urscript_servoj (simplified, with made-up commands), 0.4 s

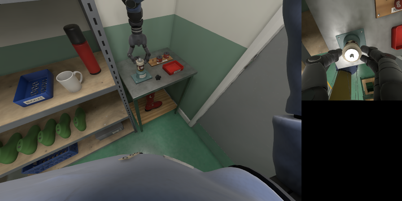R joints 128 -4 -129 91 -47 37 -102, 757 170 977, 0 0 -100, 30 -95 0, 50, tips 0 -38 177, 15 35 178, -15 36 178. Torso joints 592. Base. Camera 129 8 1397, 57 8 -82, 13 -99 0
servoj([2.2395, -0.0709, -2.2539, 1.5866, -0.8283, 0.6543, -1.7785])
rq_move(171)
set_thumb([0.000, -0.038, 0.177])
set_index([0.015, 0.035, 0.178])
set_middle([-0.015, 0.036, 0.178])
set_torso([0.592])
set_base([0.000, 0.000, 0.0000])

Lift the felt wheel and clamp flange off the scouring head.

servoj([2.2467, -0.0697, -2.2513, 1.5855, -0.8311, 0.6624, -1.7803])
rq_move(202)
set_thumb([0.000, -0.020, 0.173])
set_index([0.015, 0.023, 0.175])
set_middle([-0.015, 0.023, 0.175])
set_base([0.000, 0.000, -0.0001])
